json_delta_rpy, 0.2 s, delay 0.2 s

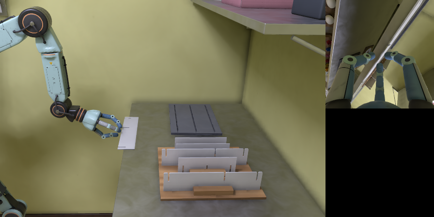R 597 48 9, 91 -2 -42, 42 -1 91, 26, tips 0 -21 146, 18 11 147, -18 10 147. Base. Camera 736 -1104 596, 4 92 -39, 100 -4 2

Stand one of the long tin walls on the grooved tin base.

{"arm": {"position": {"x": 8.2, "y": -0.3, "z": 0.1}}}
